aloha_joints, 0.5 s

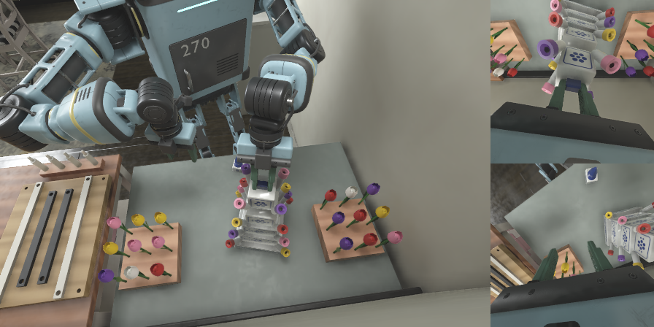R joints 86 57 -73 126 -93 98 -72, 358 -241 310, -2 1 -100, 65 76 -1, 57. L joints 85 -10 -55 60 47 -91 16, 569 -115 355, 30 -23 -93, 64 77 2, 25. Torso joints 503. Base. Camera 772 -265 853, -47 25 -85, 52 86 -3
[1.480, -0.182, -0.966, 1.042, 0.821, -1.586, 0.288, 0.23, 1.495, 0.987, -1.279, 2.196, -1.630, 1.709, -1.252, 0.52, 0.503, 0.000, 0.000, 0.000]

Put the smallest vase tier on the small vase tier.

[1.456, -0.170, -0.966, 1.055, 0.819, -1.568, 0.281, 0.00, 1.494, 0.987, -1.279, 2.197, -1.630, 1.708, -1.252, 0.52, 0.503, 0.000, 0.000, 0.000]
